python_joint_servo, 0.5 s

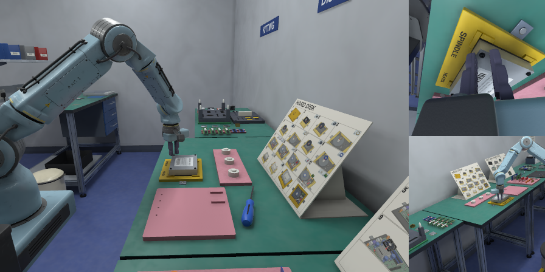R joints 64 44 25 99 -40 49 -79, 421 -395 874, 0 -1 -100, 65 -76 1, 16. Torso joints 505. Base. Camera -508 -496 1219, 96 -3 -29, -3 -100 0
arm.servo_j([1.124, 0.777, 0.440, 1.726, -0.694, 0.862, -1.378])
arm.gripper.move(0.016)
torso.move(0.505)
base.move(0.000, 0.000, 0.000)

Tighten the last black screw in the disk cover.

arm.servo_j([1.263, 0.838, 0.647, 1.721, -0.938, 0.946, -2.274])
